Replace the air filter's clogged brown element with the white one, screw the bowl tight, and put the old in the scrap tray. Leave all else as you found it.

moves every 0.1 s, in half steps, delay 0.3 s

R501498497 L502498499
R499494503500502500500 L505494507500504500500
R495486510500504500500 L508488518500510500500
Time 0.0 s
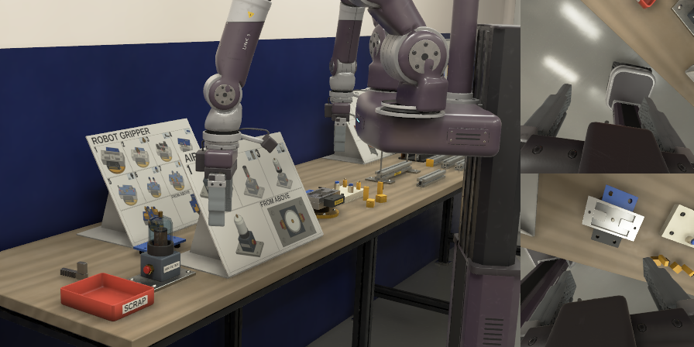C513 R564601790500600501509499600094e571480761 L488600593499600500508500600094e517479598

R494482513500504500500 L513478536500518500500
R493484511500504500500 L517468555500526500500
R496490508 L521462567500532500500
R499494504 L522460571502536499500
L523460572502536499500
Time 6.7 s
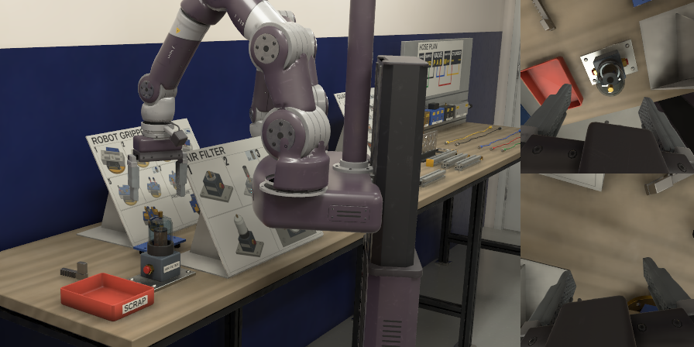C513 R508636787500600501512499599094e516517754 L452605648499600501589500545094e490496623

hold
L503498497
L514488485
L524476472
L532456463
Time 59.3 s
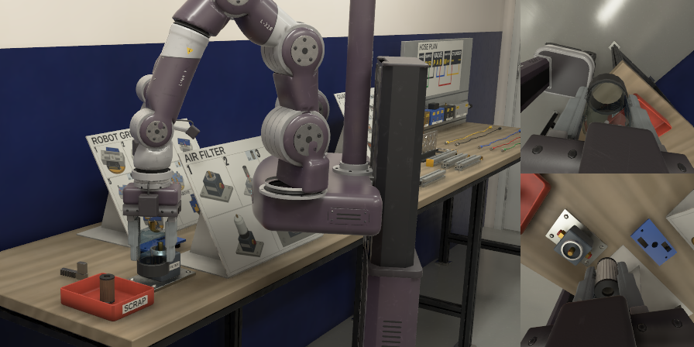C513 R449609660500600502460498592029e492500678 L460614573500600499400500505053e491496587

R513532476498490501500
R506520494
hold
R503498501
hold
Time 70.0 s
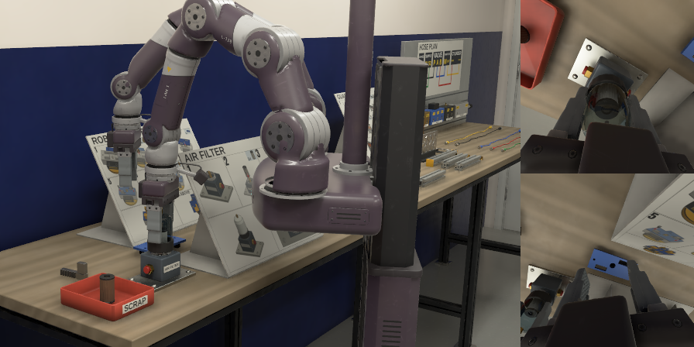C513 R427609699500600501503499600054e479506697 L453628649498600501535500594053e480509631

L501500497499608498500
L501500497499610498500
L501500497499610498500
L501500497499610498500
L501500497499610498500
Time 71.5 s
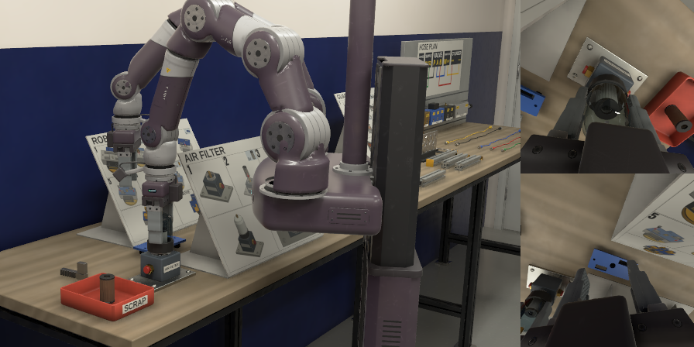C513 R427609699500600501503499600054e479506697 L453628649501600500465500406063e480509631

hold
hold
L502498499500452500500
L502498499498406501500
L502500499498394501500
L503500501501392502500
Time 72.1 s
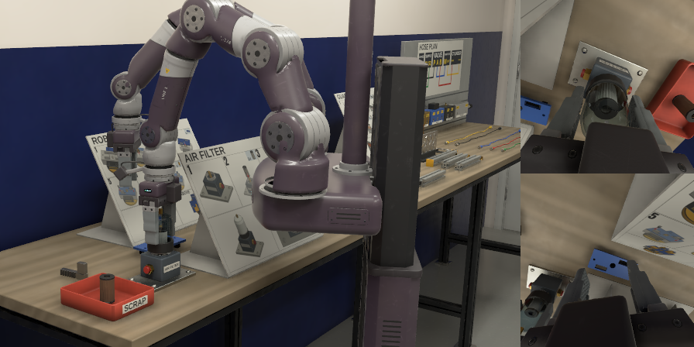C513 R427609699500600501503499600054e479506697 L453628649501600500462500407062e480509631

L502498499501388502500
L502498499498390501500
L502498499498390501500
L502498499500390500500
L502498499500390500500
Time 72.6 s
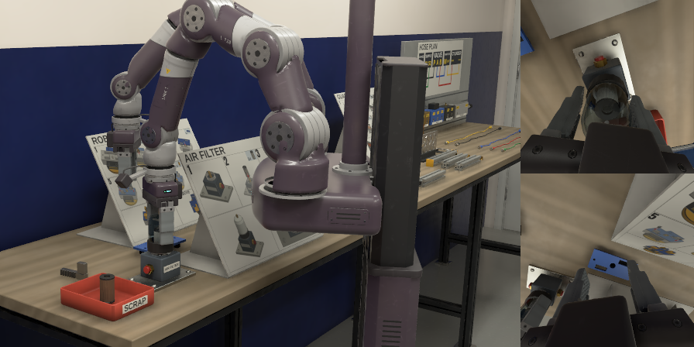C513 R427609699500600501503499600054e479506697 L453628649500600501563501423062e480509630

L502500499500390500500
L502500499500390500500
L501498497498392501500
L502498499498390501500
L502498499500390500500
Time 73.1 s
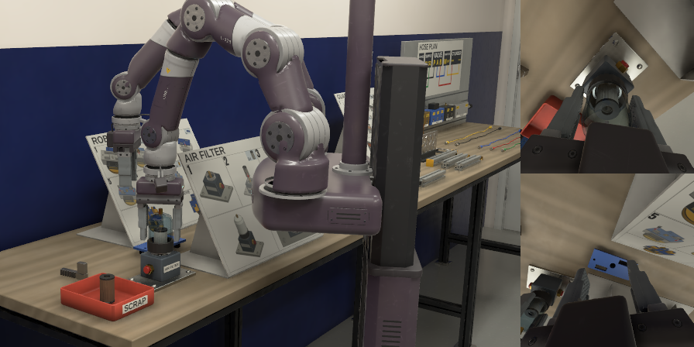C513 R427609699500600501503499600054e479506697 L453628649500600501599500516062e480509630

L502498499500392500500
L501498497500390500500
L501500497499392503500
L502498499499390503500
L502498499500394500500
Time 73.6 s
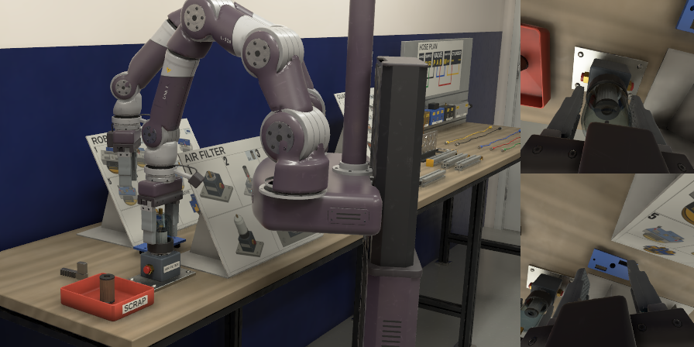C513 R427609699500600501503499600054e479506697 L453628649499600500545500589062e480509631

L502498499500412500485
L502500499500488500500
L502500499502568499500
L502500499502606499500
L502500499500610500500
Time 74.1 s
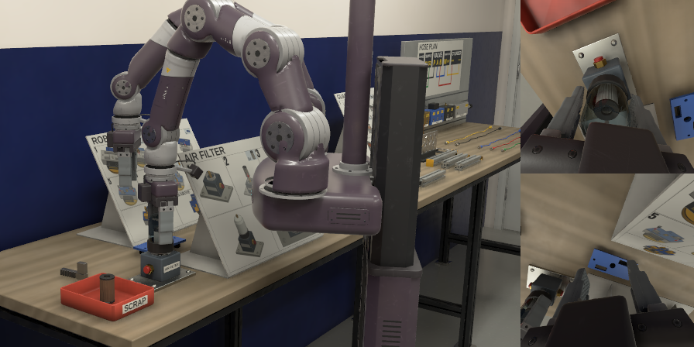C513 R427609699500600501503499600054e479506697 L453628649499600499451501587060e480509631

L502500499500608500494
L502500499502610499500
L502500499502610499500
L502500499499610498500
L502500499499608498500
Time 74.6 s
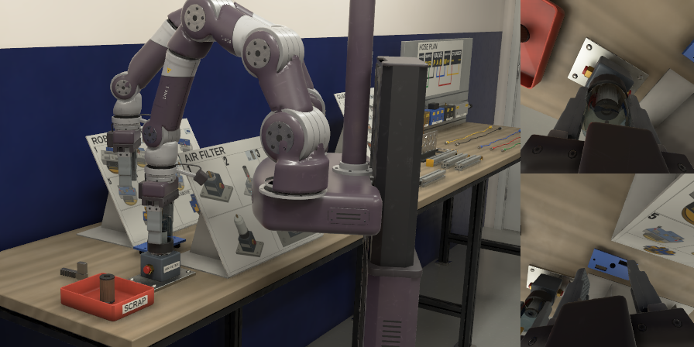C513 R427609699500600501503499600054e479506697 L453628649499600500535500594052e480509631

L502500499499610498500
L502500499499610498500
L502500499499610498500
L502500499499610498500
L501500497499608498500
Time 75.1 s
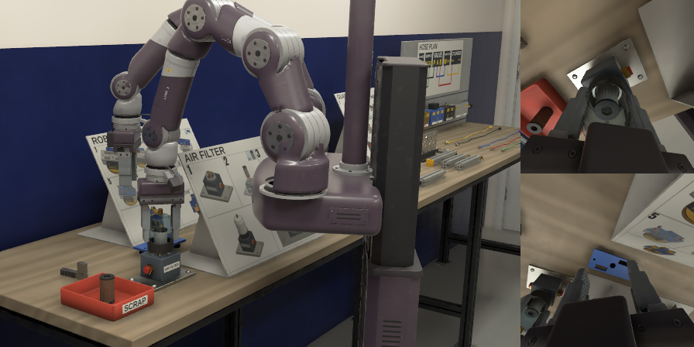C513 R427609699500600501503499600054e479506697 L453628649499600501599501517052e480509631

L501500497499608498500
L501500497499610498500
L501500497499612498500
L501500497499610498500
L501500497499606498500
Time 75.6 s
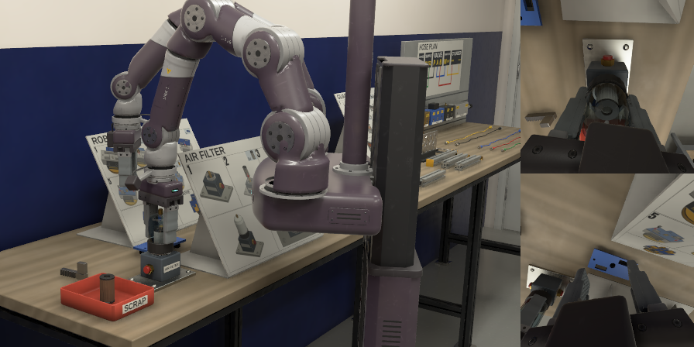C513 R427609699500600501503499600054e479506697 L453628649500600501556501417052e480509630

L502498499499596498510
L502498499499558498500
hold
hold
hold
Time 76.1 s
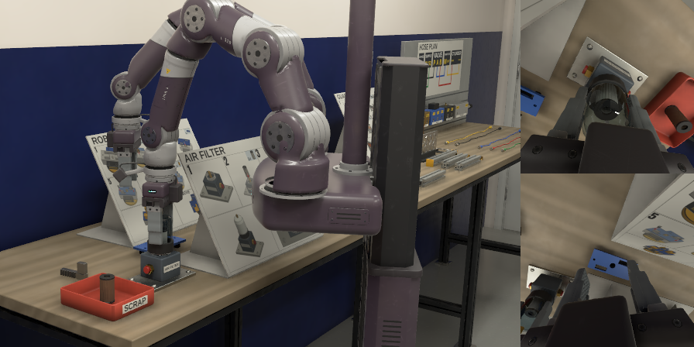C513 R427609699500600501503499600054e479506697 L453628649501600500471500404063e480509631

hold
L501500497500454500500
L502500499500408500500
L502498499498392501500
L502498499498390501500
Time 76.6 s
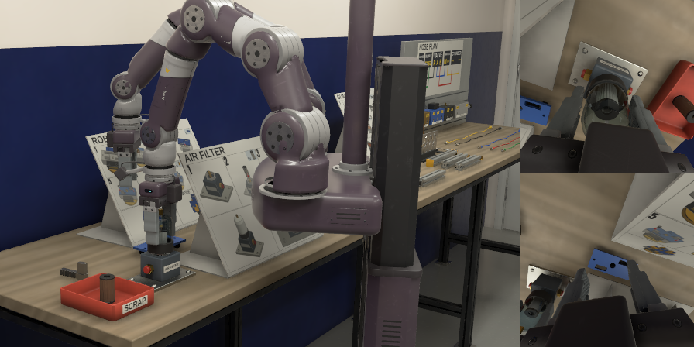C513 R427609699500600501503499600054e479506697 L453628649501600500467500406062e480510631

L502498499498390501500
L502498499499392503500
L502498499501388502500
L502500499500390500500
L502500499500390500500
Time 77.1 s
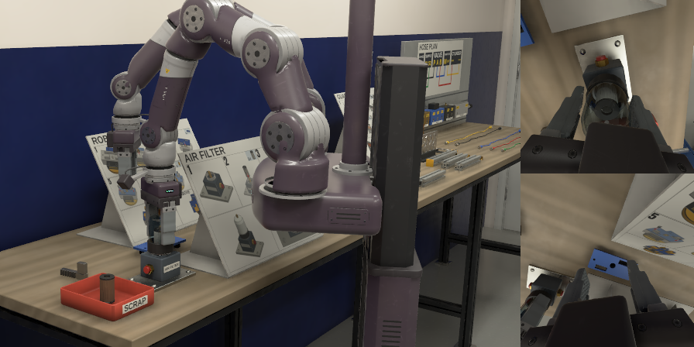C513 R427609699500600501503499600054e479506697 L453628649501600501564500423062e480509631

L502498499500390500500
L502498499498392501500
L502498499498390501500
L502498499500392500500
L501498497500390500500
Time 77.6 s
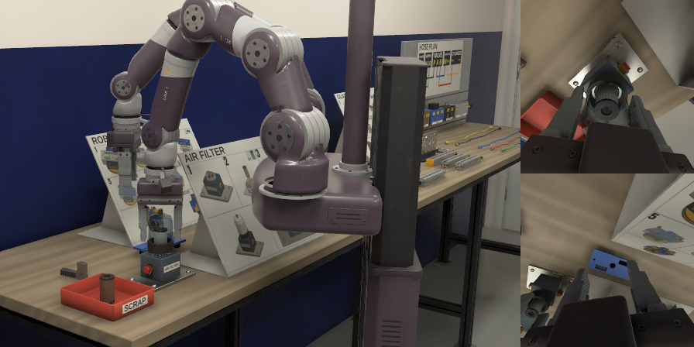C513 R427609699500600501503499600054e479506697 L453628649500600501599500517062e480509630

L501498497500390500500
L502500499500392500500
L502500499498392501500
L502498499499392503500
L502498499501394502500
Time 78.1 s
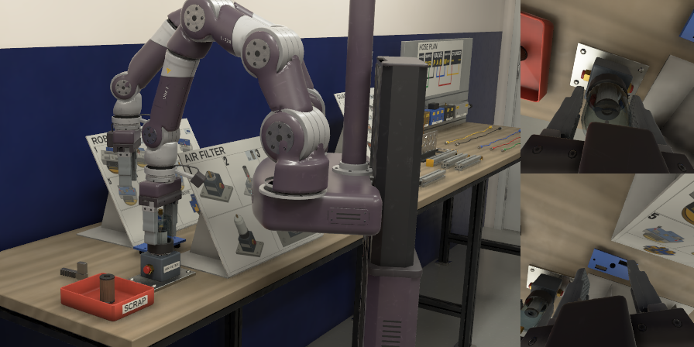C513 R427609699500600501503499600054e479506697 L453628649499600500535500594062e480509631

L502498499500410500485
L501498497500486500500
L502498499500568500500
L502500499500604500500
L502500499502612499493
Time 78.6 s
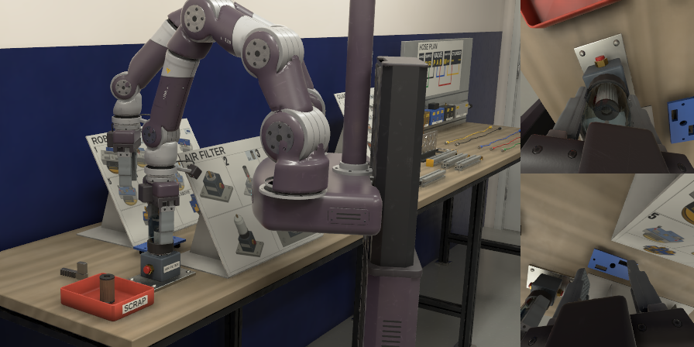C513 R427609699500600501503499600054e479506697 L453628649499600499455500590053e480509631

L502498499500610500504
L502498499500610500500
L502498499501610497500
L502498499501608497500
L502498499499610498500
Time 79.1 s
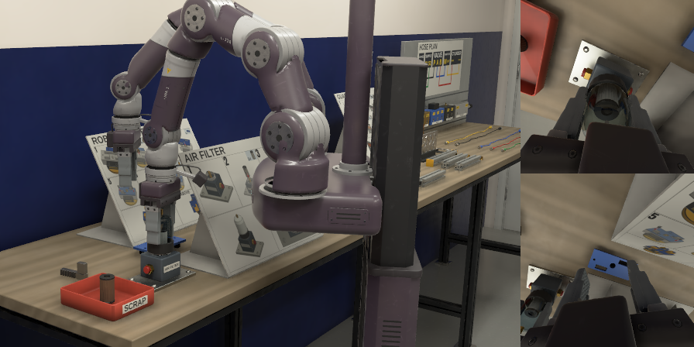C513 R427609699500600501503499600054e479506697 L453628649499600500544500590053e480509631

L502498499499610498500
L502498499501610497500
L502498499501610497500
L502498499499610498500
L502498499499610498500
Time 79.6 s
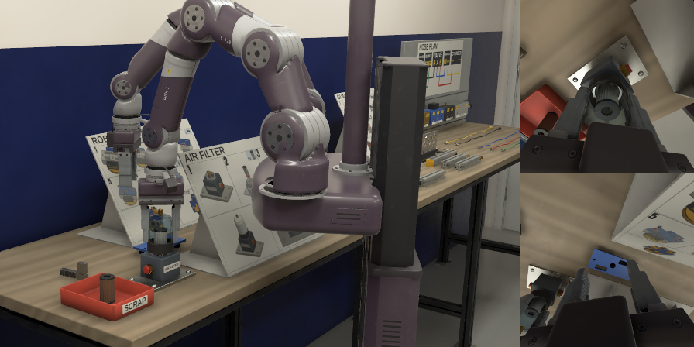C513 R427609699500600501503499600054e479506697 L453629649499600501600501507053e480509631

L502498499499608498500
L504498499499610498500
L504498499499612498500
L504498499499612498500
L504498499499606498500
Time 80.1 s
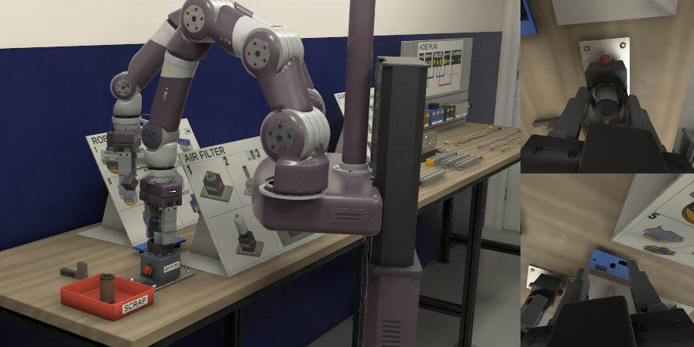C513 R427609699500600501503499600054e479506697 L453629649500600501557501418053e480509631

L502498499499596498510
L502498499499560498509
hold
hold
hold
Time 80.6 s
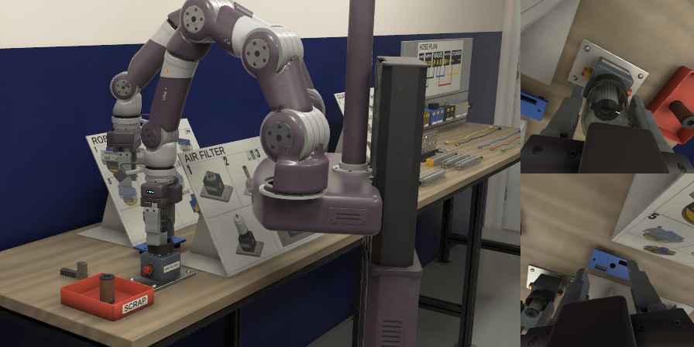C513 R427609699500600501503499600054e479506697 L453629649501600500465500406063e480510631

hold
L503498497500454500500
L503498497498408501500
L502500499498392501500
L502500499500392500500
L502498499500390500500
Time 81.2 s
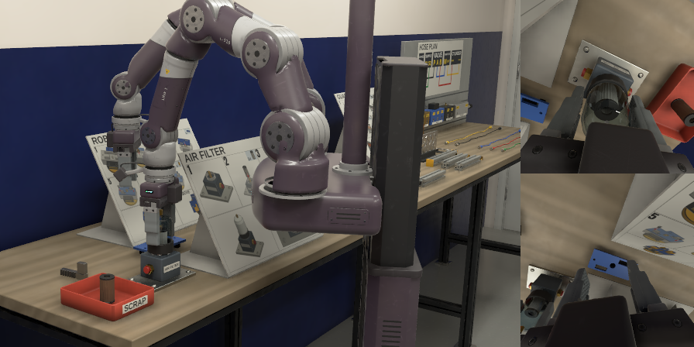C513 R427609699500600501503499600054e479506697 L454629649501600500486500401062e480510631

L502498499498390501500
L502498499498392501500
L502498499501390502500
L500498500501390502500
L502500499498392501500
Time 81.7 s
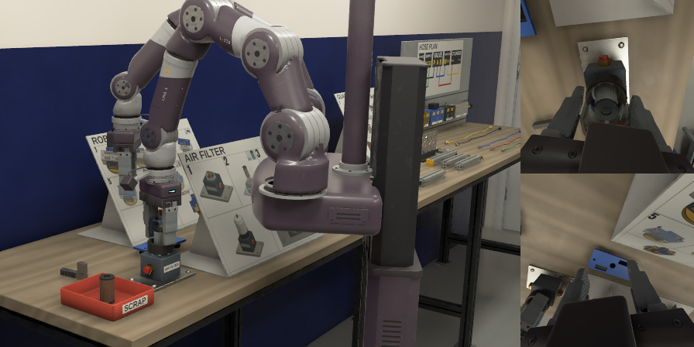C513 R427609699500600501503499600054e479506697 L453629649501600501571500430062e480510631

L502500499498390501500
L502498499500390500500
L502498499500392500500
L501498497500390500500
L501498497500390500500
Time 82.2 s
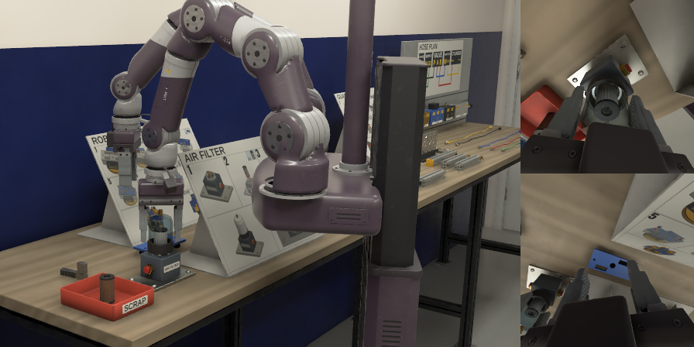C513 R427609699500600501503499600054e479506697 L453629649499600501593501536062e480509631

L502498499500390500500
L502498499500392500500
L502498499498392501500
L502500499498396501500
L502500499501412502485
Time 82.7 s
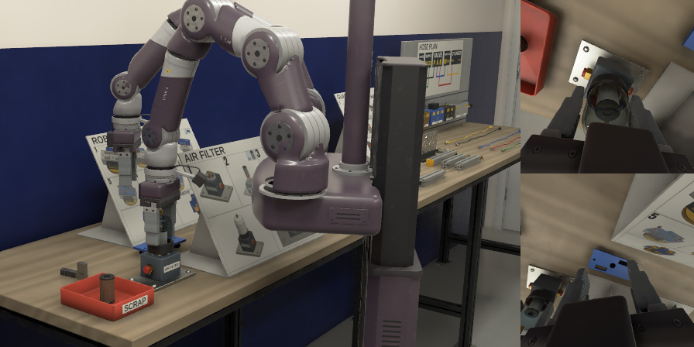C513 R427609699500600501503499600054e479506697 L453629649499600500525500597062e480509631

L502498499501486502500
L502498499500566500500
L502498499500604500500
L502498499502612499493
L502498499502612499504
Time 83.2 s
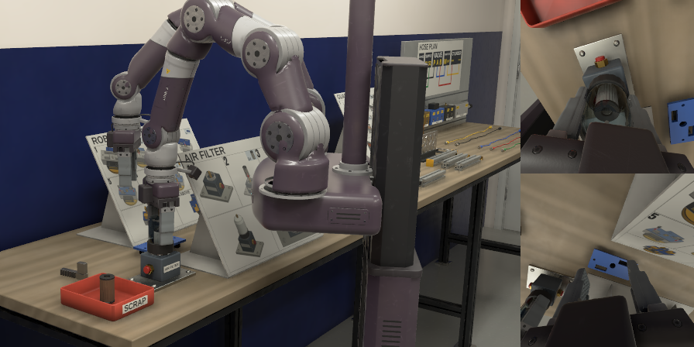C513 R427609699500600501503499600054e479506697 L453629649499600499456500590053e480510631

L502498499500608500500
L502498499500610500500
L502498499501610497500
L502498499501610497500
L502498499502612499500
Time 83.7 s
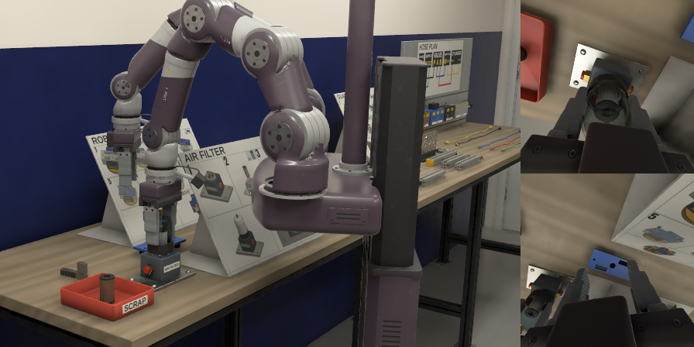C513 R427609699500600501503499600054e479506697 L453629649499600500561500579053e480509631

L502498499501612497500
L504498499501608497500
L504498499501610497500
L504498499501610497500
L504498499501610497500
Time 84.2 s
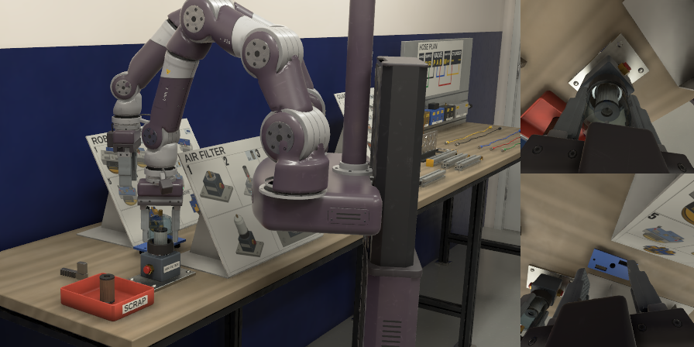C513 R427609699500600501503499600054e479506697 L453629649499600501600501496053e480510631

L503498497499608498500
L503498497499608498500
L503498497499610498500
L503498497499608498500
L503498497499594498510
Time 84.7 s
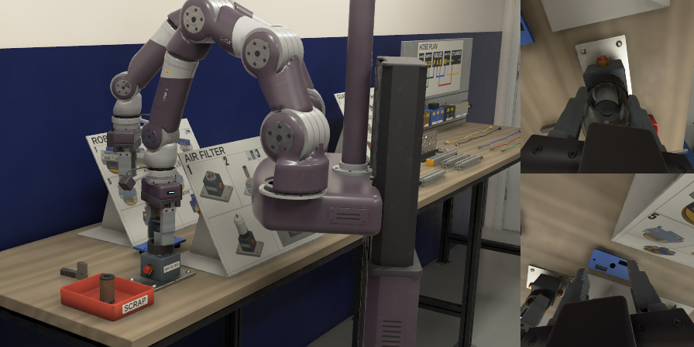C513 R427609699500600501503499600054e479506697 L453629649500600501547501412053e480510631

L503498497499558498509
hold
L500498500
hold
hold
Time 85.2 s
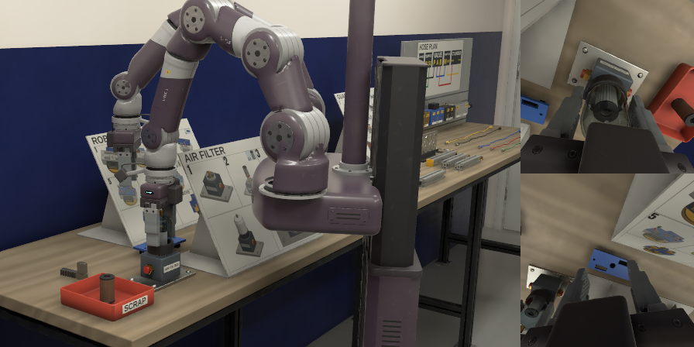C513 R427609699500600501503499600054e479506697 L454629649501600500462500407062e480510631

hold
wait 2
L502498499500454500500
L503498501500408500500
L503498501498390501500
L502498499498392501500
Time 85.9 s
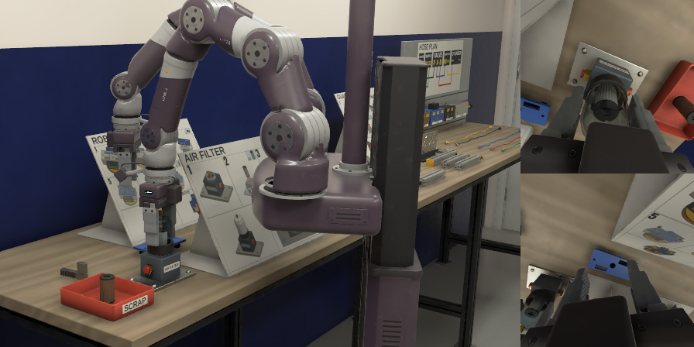C513 R427609699500600501503499600054e479506697 L453629649501600500463500407062e480510631

L502500499500392500500
L502500499500390500500
L502498499498390501500
L502498499498392501500
L502498499500392500500
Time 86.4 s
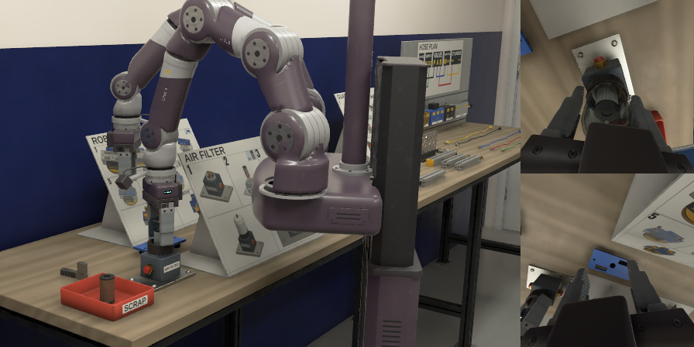C513 R427609699500600501503499600054e479506697 L453629649501600501555500416062e480510631

L501498497500390500500
L501498497498392501500
L502500499498390501500
L502500499501390502500
L502498499501390502500
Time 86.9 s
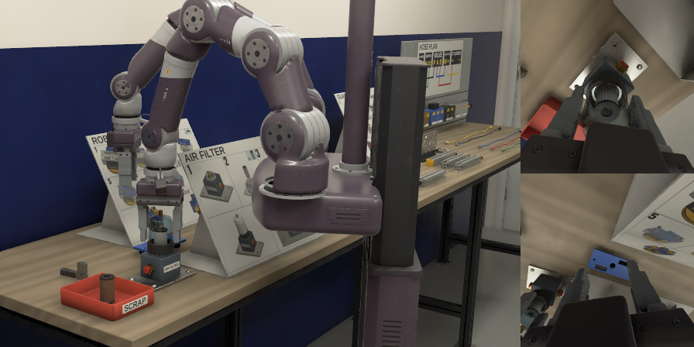C513 R427609699500600501503499600054e479506697 L453629649500600501599500516062e480510631

L502498499500390500500
L502498499500390500500
L501498497500390500500
L502498499500406500485
L502498499500484500500
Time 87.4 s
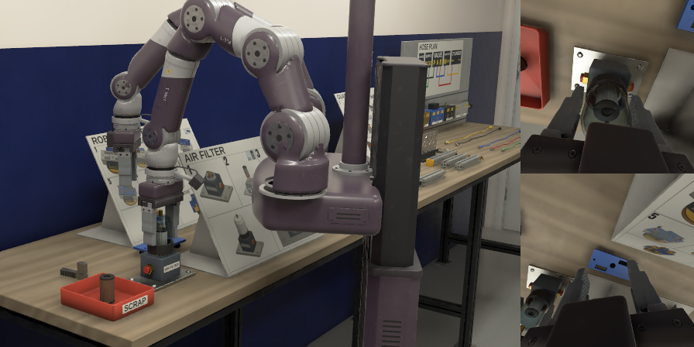C513 R427609699500600501503499600054e479506697 L453629649499600500545500589062e480510631

L502500499500566500500
L502500499500604500500
L502500499500612500493
L502500499500610500504
L502500499500608500500
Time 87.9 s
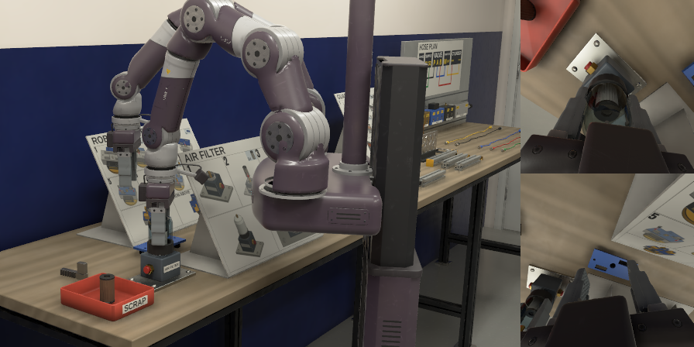C513 R427609699500600501503499600054e479506697 L453629649499600500522500598053e480510631

L502498499500610500500
L502498499501610497500
L502498499501610497500
L502498499501608497500
L502498499501610497500
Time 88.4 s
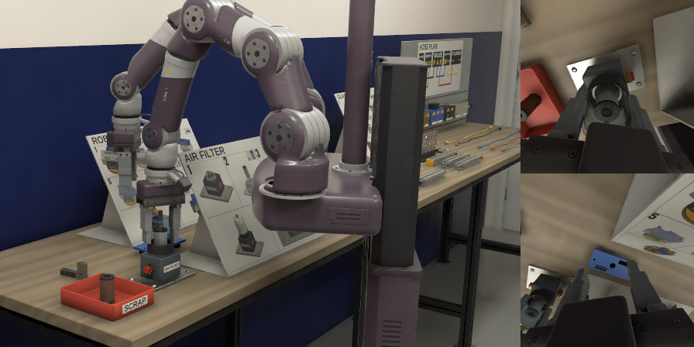C513 R427609699500600501503499600054e479506697 L453629649499600501592501539053e480510631

L502498499499608498500
L502498499499610498500
L504498499499608498500
L504498499499612498500
L504498499499612498500
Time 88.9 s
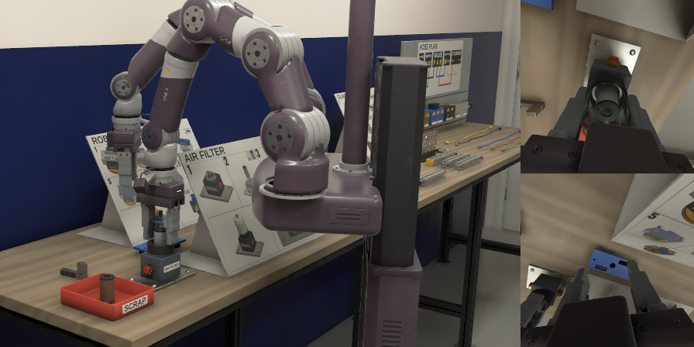C513 R427609699500600501503499600054e479506697 L453629649500600501580501440053e480510631

L502498499499608498500
L502498499499600498510
L502498499499562498509
L502498499499522498500
hold
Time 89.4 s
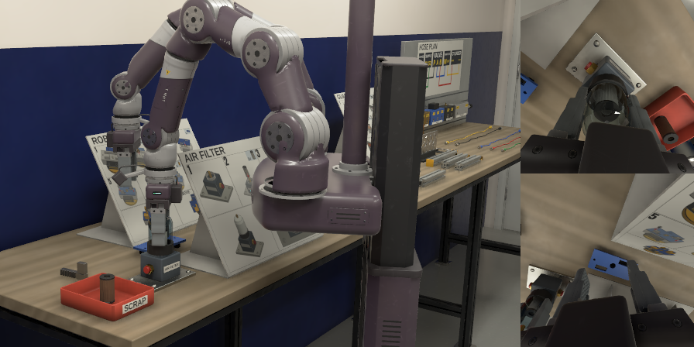C513 R427609699500600501503499600054e479506697 L453629649500600501480501402055e480510631

hold
hold
hold
L502500499500452500500
L502500499498406501500
L501498497498392501500
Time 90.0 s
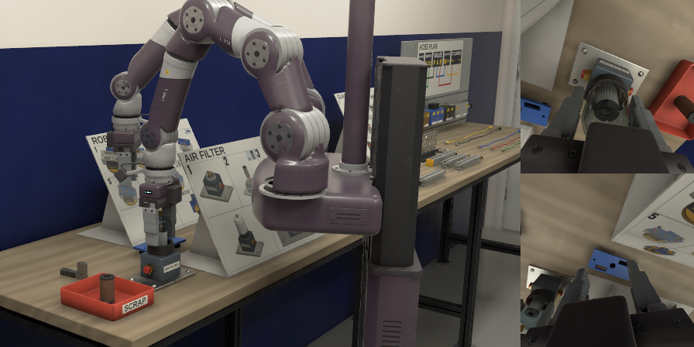C513 R427609699500600501503499600054e479506697 L453629649501600500462500408062e480510631

L502498499500392500500
L502498499501392502500
L502498499498390501500
L502498499498392501500
L502500499500390500500
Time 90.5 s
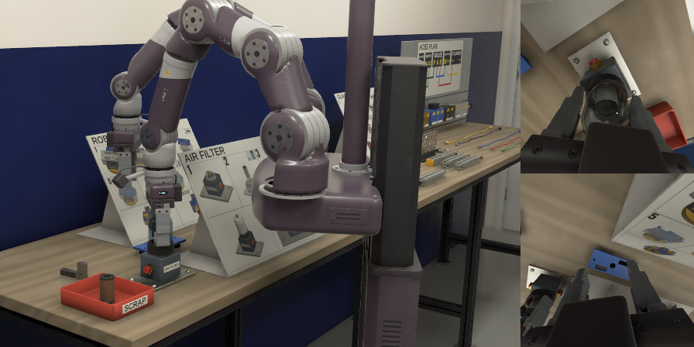C513 R427609699500600501503499600054e479506697 L453629649501600501537500407062e479510631

L502500499500390500500
L502498499498390501500
L502498499498392501500
L502498499500390500500
L501498497500388500500
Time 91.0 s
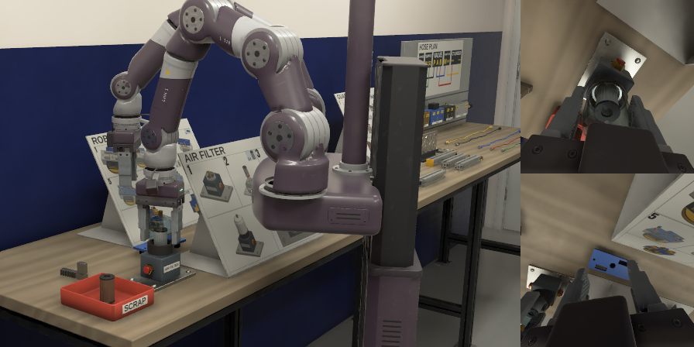C513 R427609699500600501503499600054e479506697 L453629649500600501599500485062e480510631

L501498497501392502500
L502500499499390503500
L502498499500390500500
L502498499500392500500
L502498499500408500485
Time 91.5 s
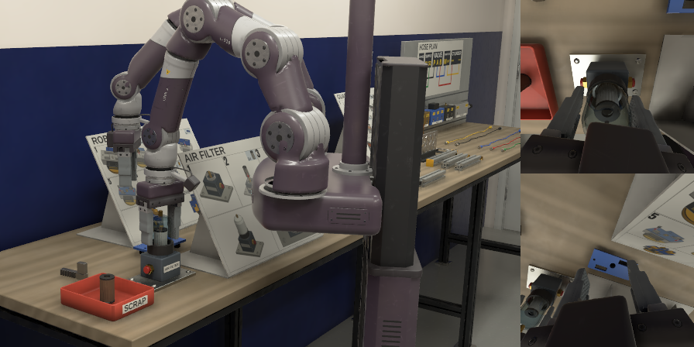C513 R427609699500600501503499600054e479506697 L453629649499600501563500578062e480510631

L502500499500486500500
L502500499500566500500
L502500499500604500500
L502500499502612499494
L502500499502610499500
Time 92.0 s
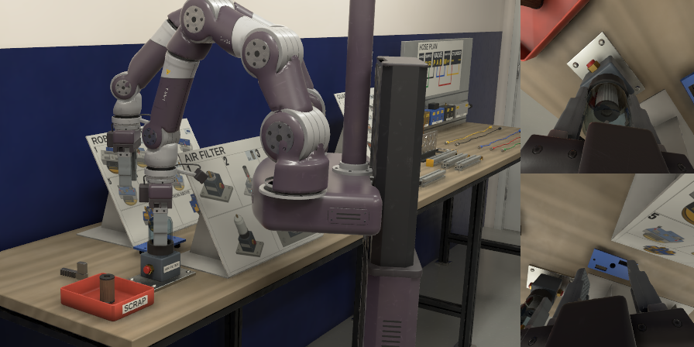C513 R427609699500600501503499600054e479506697 L453629649499600500501500600052e480510631

L502498499502610499500
L502498499502610499500
L502498499501610497500
L502498499501610497500
L502498499501608497500
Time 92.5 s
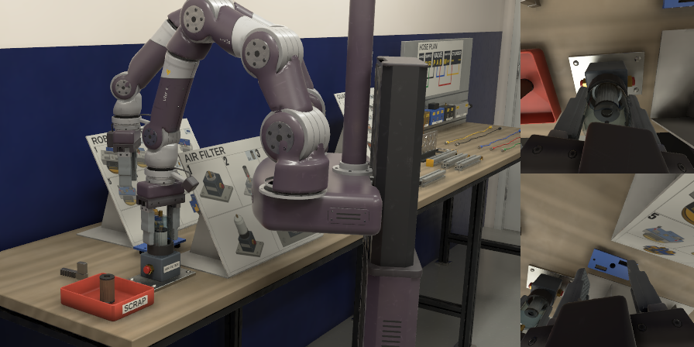C513 R427609699500600501503499600054e479506697 L453629649499600501582501558052e480510631

L502498499501608497500
L502498499501610497500
L504498499499610498500
L504498499499610498500
L504498499499610498500
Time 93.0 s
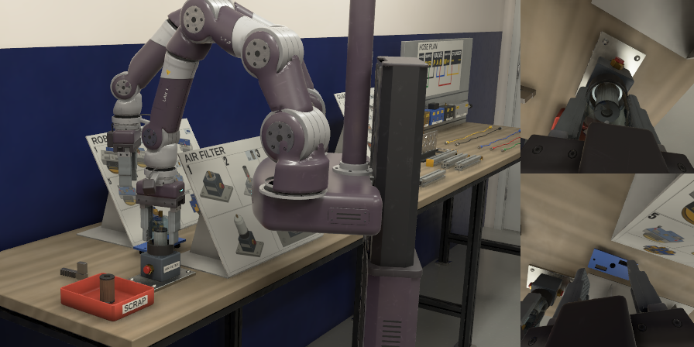C513 R427609699500600501503499600054e479506697 L453629649499600501591501458052e480510631

L504498499499610498500
L504498499499608498500
L504498499499600498510
L504498499499562498500
L502498499499522498500
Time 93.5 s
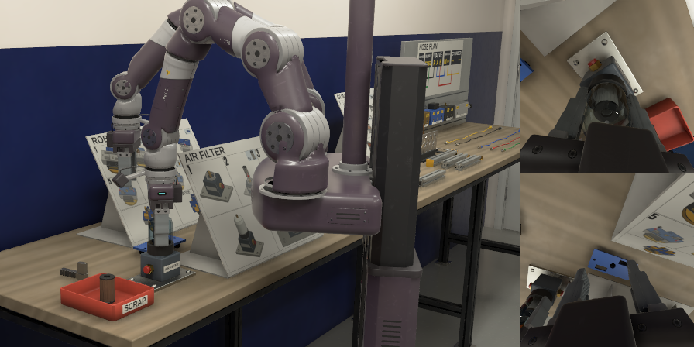C513 R427609699500600501503499600054e479506697 L453629649500600501509501400052e480510631

hold
hold
hold
L500500500500452500500
L500498500498406501500
